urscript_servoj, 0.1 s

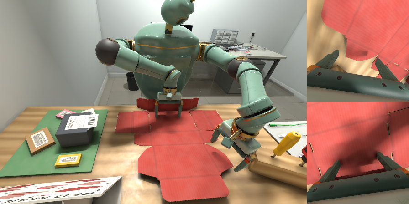R joints 122 10 -112 123 103 -84 139, 410 -12 17, 24 0 -97, 0 -100 0, 110. L joints 112 9 -104 39 142 -110 -9, 678 144 67, -8 -1 -100, -96 -28 8, 110. Torso joints 185. Base. Camera 946 -166 498, -80 11 -59, 10 99 5
servoj([2.1283, 0.1727, -1.9613, 2.1530, 1.8019, -1.4624, 2.4276]) # right
rq_move(0) # right
servoj([1.9468, 0.1523, -1.8095, 0.6788, 2.4698, -1.9135, -0.1588]) # left
rq_move(0) # left
set_torso([0.185])
set_base([0.000, 0.000, 0.0000])

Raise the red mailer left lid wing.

servoj([2.1073, 0.1686, -1.9763, 2.1427, 1.7773, -1.4557, 2.4332]) # right
servoj([1.9451, 0.1462, -1.8082, 0.6634, 2.4715, -1.9179, -0.1643]) # left
set_base([0.000, 0.000, 0.0002])
